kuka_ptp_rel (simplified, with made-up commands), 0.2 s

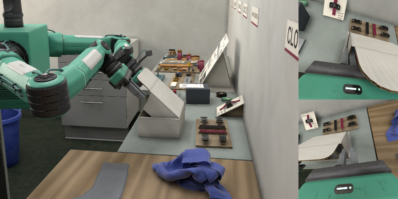R joints 83 58 -76 137 -130 89 84, 539 -232 163, 70 -2 -71, -12 -99 -8, 14. L joints 85 23 -89 113 -141 82 84, 618 -16 112, 72 -15 -68, -17 -99 4, 3. Torso joints 521. Base. Camera 513 -1534 513, 4 96 -27, 100 -4 0

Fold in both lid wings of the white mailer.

R: PTP_REL {A1 -0.19, A2 5.71, A3 3.67, A4 -7.08, A5 14.43, A6 -13.66, A7 -18.43}
R: GRIP(49.1)
L: PTP_REL {A1 -0.04, A2 0.05, A3 0.01, A4 -0.05, A5 0.01, A6 -0.09, A7 -0.06}
L: GRIP(4.5)
